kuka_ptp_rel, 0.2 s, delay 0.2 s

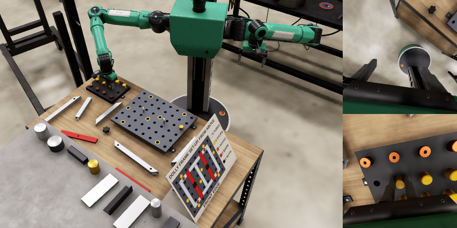R joints 58 92 -72 121 -96 77 -127, 404 -491 39, 1 1 -100, -41 -91 -1, 23. L joints 126 72 -92 126 -61 109 -121, 382 333 331, 0 0 -100, 0 -100 0, 110. Torso joints 617. Base. Camera 1780 252 1411, -66 -17 -74, -22 97 -3

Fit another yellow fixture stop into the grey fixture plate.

R: PTP_REL {A1 0.71, A2 0.50, A3 1.03, A4 0.44, A5 1.03, A6 1.41, A7 -0.18}
R: GRIP(0.0)
